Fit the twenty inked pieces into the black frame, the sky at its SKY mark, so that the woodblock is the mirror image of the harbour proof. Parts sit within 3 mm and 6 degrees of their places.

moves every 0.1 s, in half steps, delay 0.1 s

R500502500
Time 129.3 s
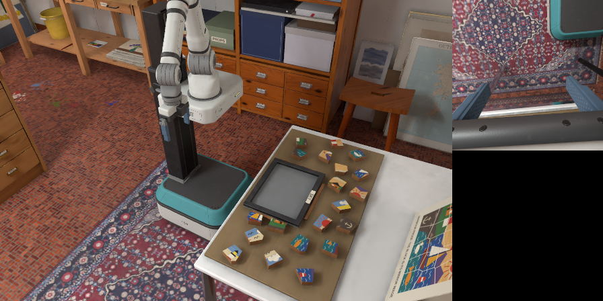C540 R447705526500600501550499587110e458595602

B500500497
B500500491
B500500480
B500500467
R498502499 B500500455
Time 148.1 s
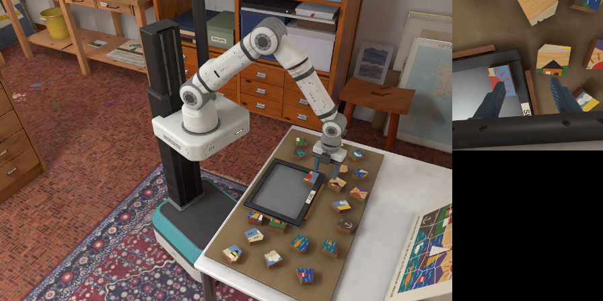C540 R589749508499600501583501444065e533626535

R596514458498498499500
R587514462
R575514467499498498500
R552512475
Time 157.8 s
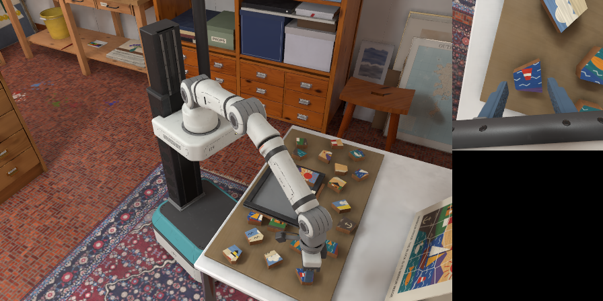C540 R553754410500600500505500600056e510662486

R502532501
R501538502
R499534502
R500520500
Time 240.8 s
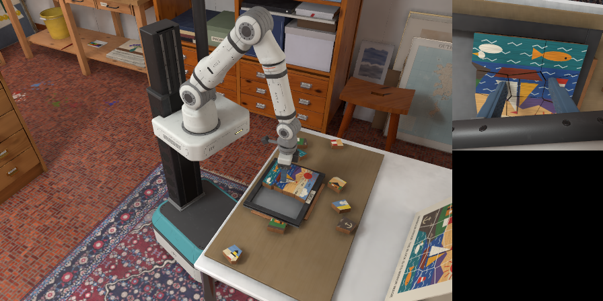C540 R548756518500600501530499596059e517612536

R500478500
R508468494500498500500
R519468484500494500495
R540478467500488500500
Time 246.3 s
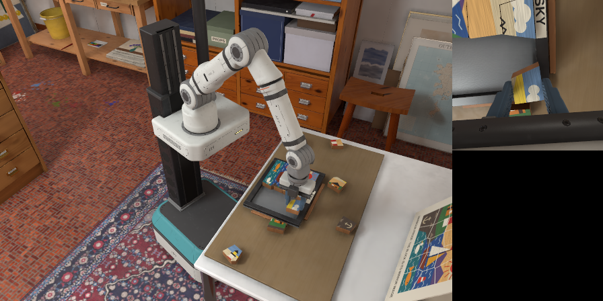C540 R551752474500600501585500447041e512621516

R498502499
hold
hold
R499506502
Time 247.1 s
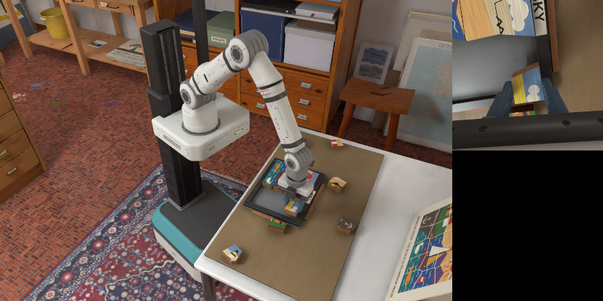C540 R550756474500600501584501445041e513622515

R501524498
R501520498
R501512498
R501506498
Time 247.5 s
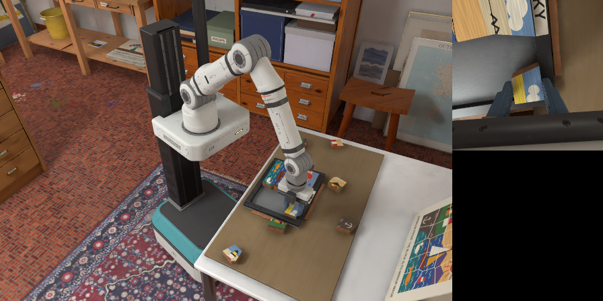C540 R551759473500600501584501445041e514625513

hold
R500502500
hold
R500502500501500498510
R500502500501500498508
R500502500500500500500
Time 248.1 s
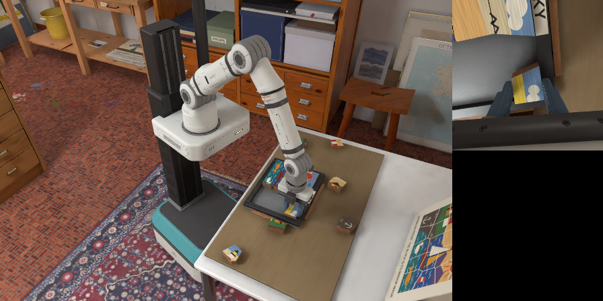C540 R551759473501600501584500445049e514625513

hold
hold
hold
R500488500
R501472502
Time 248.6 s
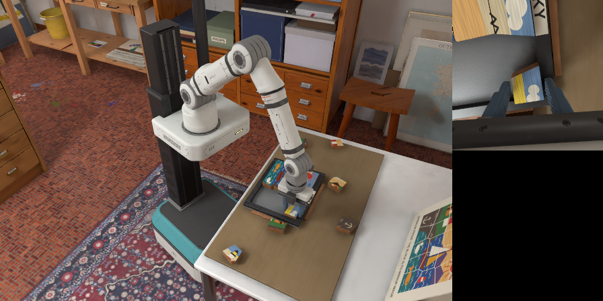C540 R551759473500600501584501445049e514624513

R508458508
R519456515500502500516
R540470529500504500500
R559488543500504500500
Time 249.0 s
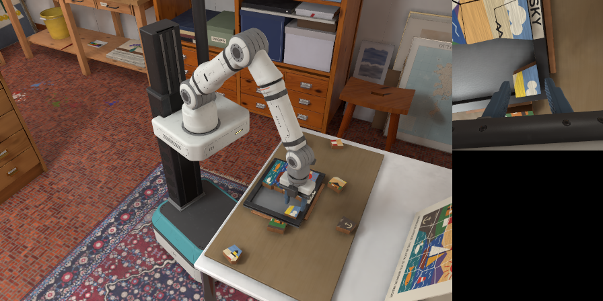C540 R553750475500600501583500444049e513620518

R574500557500506500500
R582502564500506500500
R585504567500506500500
R588506565500508500500
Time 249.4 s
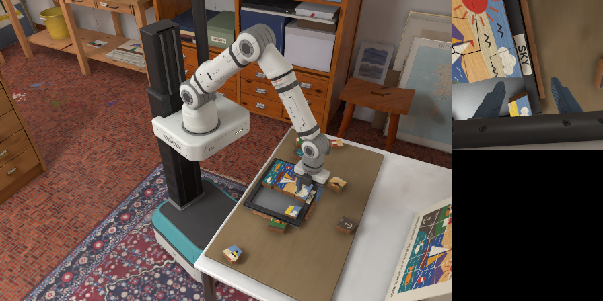C540 R572749489500600501580500441065e522622526

R587510567500508500500
R585514567500506500500
R577514560500506500500
R565514551500506500500
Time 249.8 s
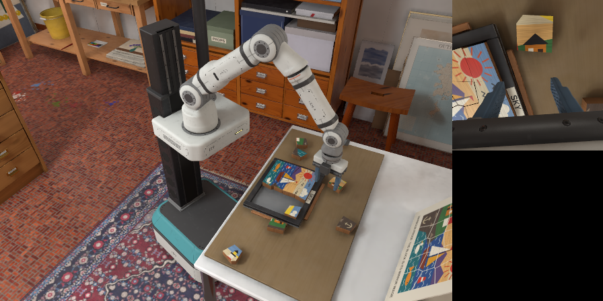C540 R587751502499600500578501437065e532627533

R546510535
R529508522501502498500
R514504510
R503504503
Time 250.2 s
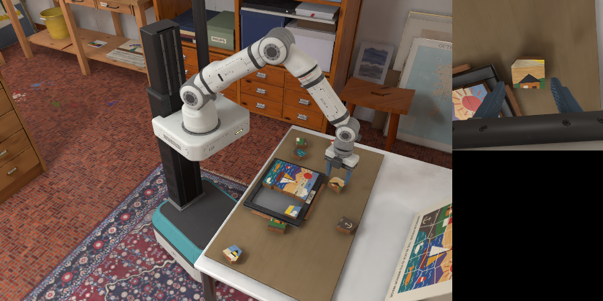C540 R596753508499600500576501435065e536630536

hold
hold
R498518499
R498534499
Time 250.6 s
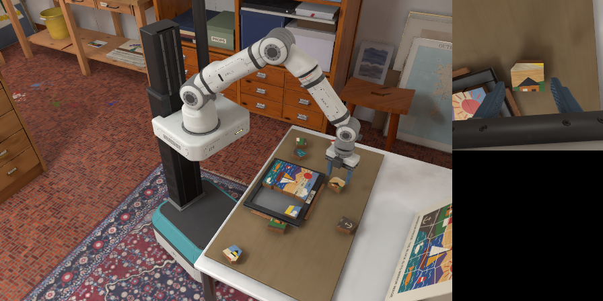C540 R596754509500600500576500435065e536630536

R500540500
R500532500
R500520500
hold
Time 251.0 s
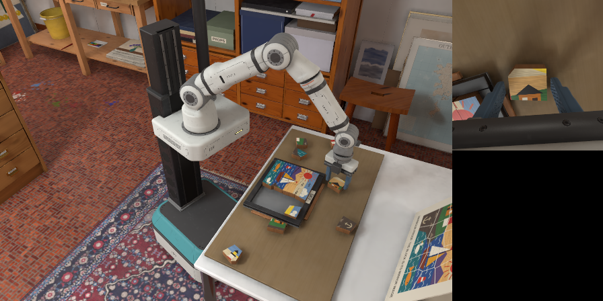C540 R596760509499600500576501435065e539634535

hold
R500500500500500500476
hold
R500502500
hold
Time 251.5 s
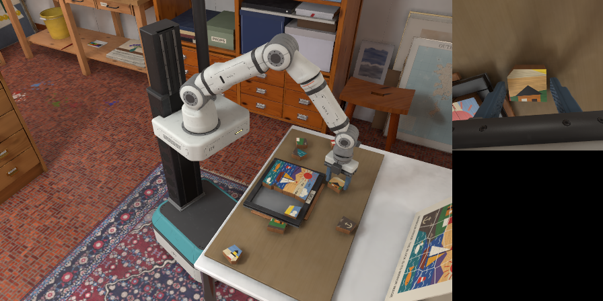C540 R596760508499600500576501435055e539634535

hold
hold
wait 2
R500484500
R498464499
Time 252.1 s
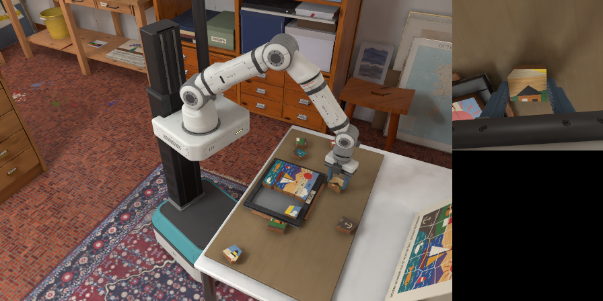C540 R596759508499600500576501435053e538634535

R494446498500504500500
R487446494500510500500
R471464486500520500500
R451486476500534500500
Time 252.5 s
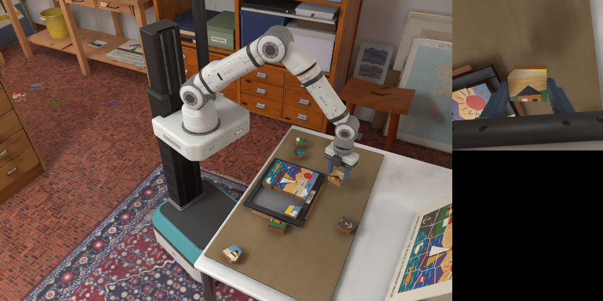C540 R593749507500600500571500429053e533626536

R429498464501548502500
R414500458501556502500
R409502454500562500500
R407502454498564499500
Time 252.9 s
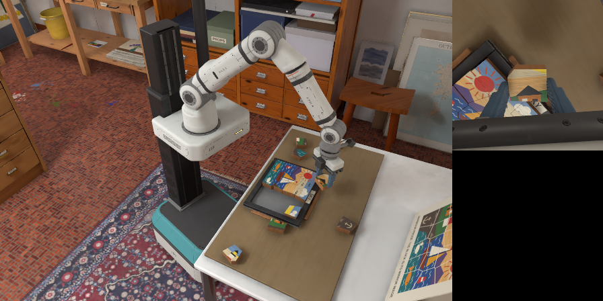C540 R577748499499600501538501407053e524621531

R407504454498564501500
R405506453499564502500
R405510453500564500500
R407512454500562500500
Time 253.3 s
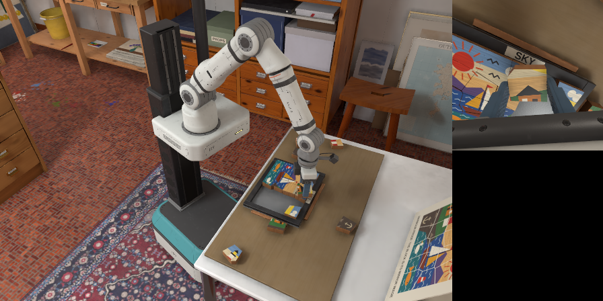C540 R557749489499600501491501400053e515617525

R416512458499556502500
R429512464499548502500
R449510474499536502500
R469506485500522500500
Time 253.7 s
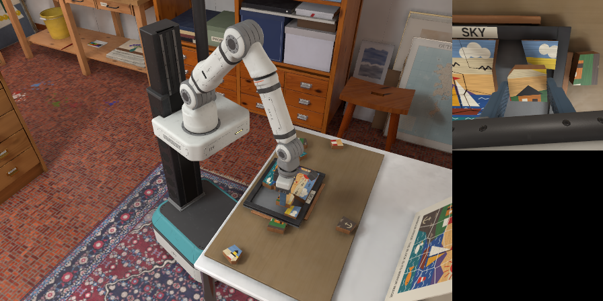C540 R542751481499600501456500410053e508616519

R485504494498510499500
hold
hold
hold
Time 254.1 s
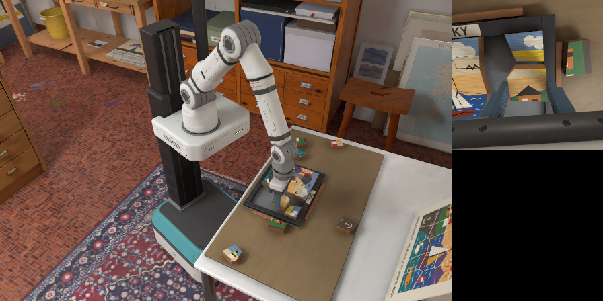C540 R540752480499600500452500412053e507616519

R502506501
R502510501502500501500
R500518500
R498524499
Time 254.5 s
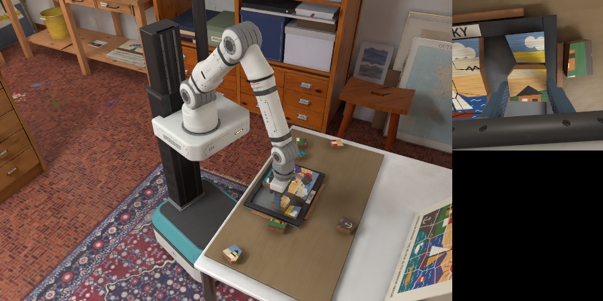C540 R540753480499600501452500412053e508617517

R500526500
R500524500
R501520498
R499512498
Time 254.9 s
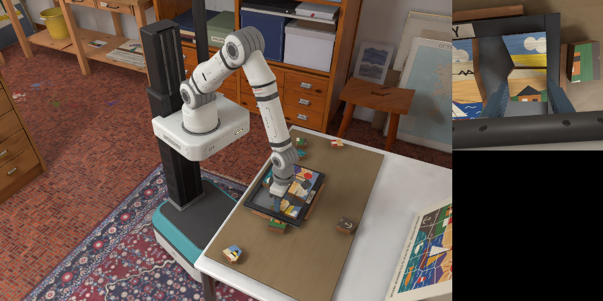C540 R540758480499600501452500412053e510620515

hold
R500504500
hold
R500502500
R500502500501500498510
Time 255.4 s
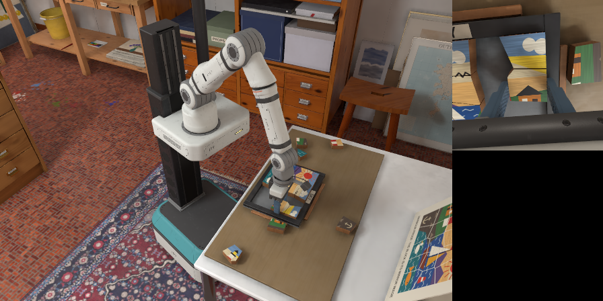C540 R540759480499600501452500412053e510620515

R500502500501500498508
hold
hold
hold
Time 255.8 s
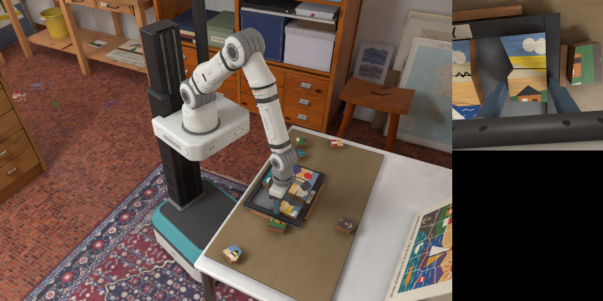C540 R540759480500600501452501412061e509620515

hold
R500488500
R502472501500498500500
R509458498500492500500
R521456493500484500505
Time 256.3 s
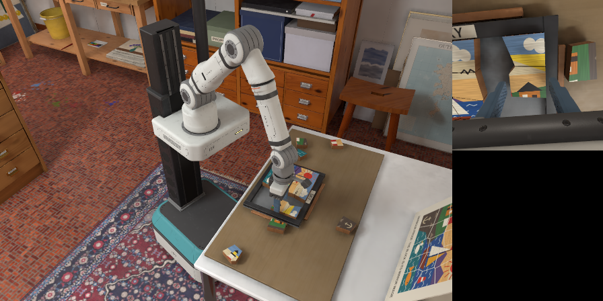C540 R541753480500600501454501411061e508617517

R542470484499468502500
R562488478499454502500
R580500472500442500500
R589502468501434498500
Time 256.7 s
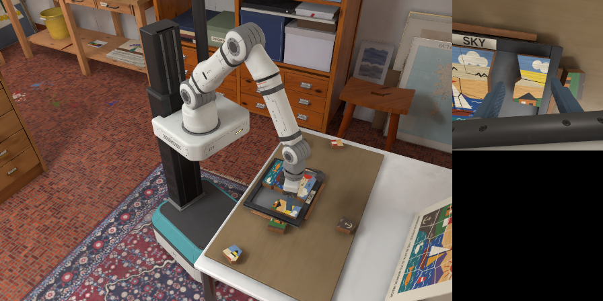C540 R553749475499600501484501401066e512619518

R592502467500432500500
R594502468500432500500
R594502466501430498500
R594502468501430498500
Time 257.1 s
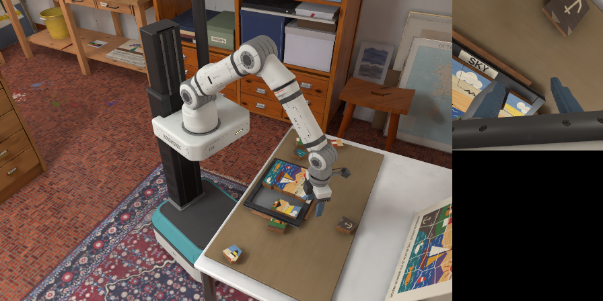C540 R575749467499600501541502409066e522630515

R594504468500430500500
R594508468498430499500
R592512465499432498500
R592514467501432498500
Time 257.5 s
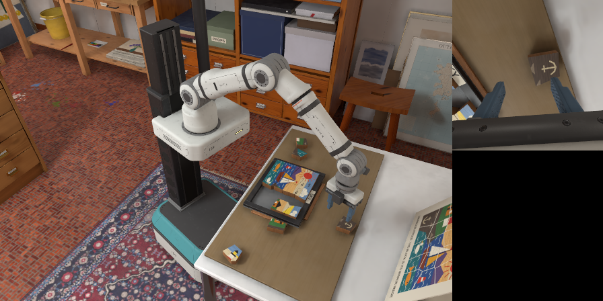C540 R593750461499600501576501435066e532645512

R585514471500438500500
R573516474498446499500
R551512481499462498500
R530508488501476498500
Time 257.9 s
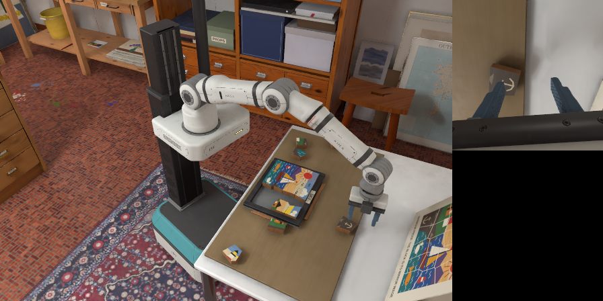C540 R608753456499600501595502470066e539664510

R514504494
hold
hold
hold
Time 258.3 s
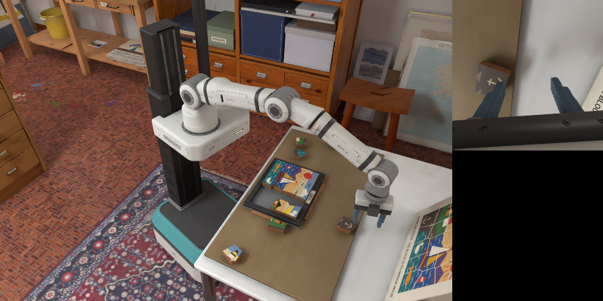C540 R610753455499600501597501474066e540668509

hold
R473502507500522500494
R444500516500542500500
R428498520498552499500
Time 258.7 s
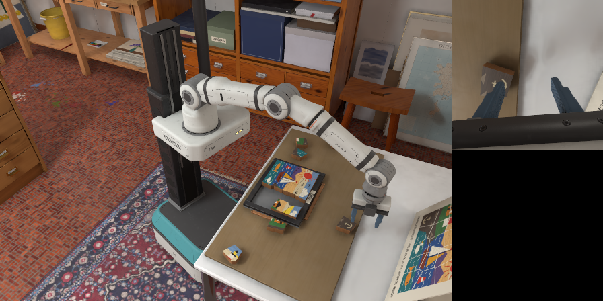C540 R604753456499600501592501460060e537659510

R435500519500550500500
R459502512500532500500
R484502504
hold
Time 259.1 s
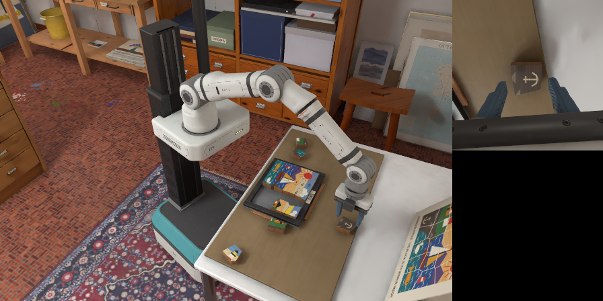C540 R595753459500600500579500439060e533649511

hold
R500518500
R502532501500498500500
R502540501
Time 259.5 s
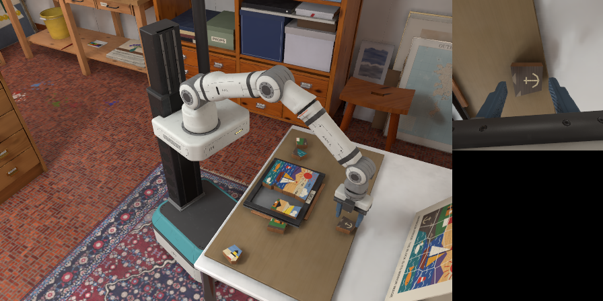C540 R595757459499600500580501440060e534651510

R502532501
R499520502
R500508500500500500500
hold
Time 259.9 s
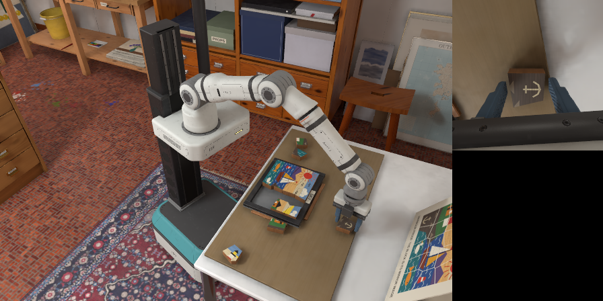C540 R595761459499600501580501440060e535654510

R500500500500500500476
hold
hold
hold
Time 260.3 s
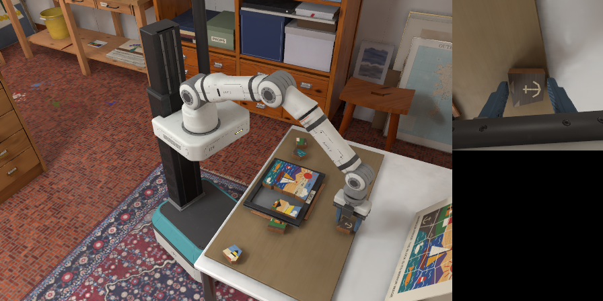C540 R595761459499600501580501440049e535654510

hold
hold
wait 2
R498484499
R498462499
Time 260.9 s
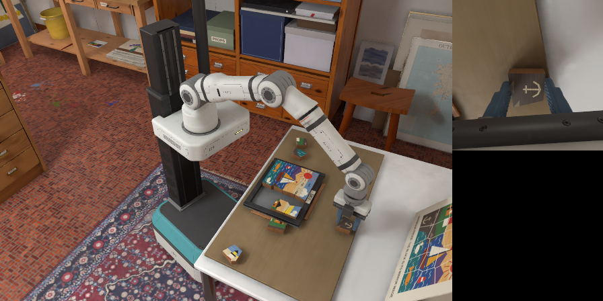C540 R595760459499600501580501440048e534653510

R496444501500496500500
R490444506500488500500
R476462510500470500500
R460484516502450501500
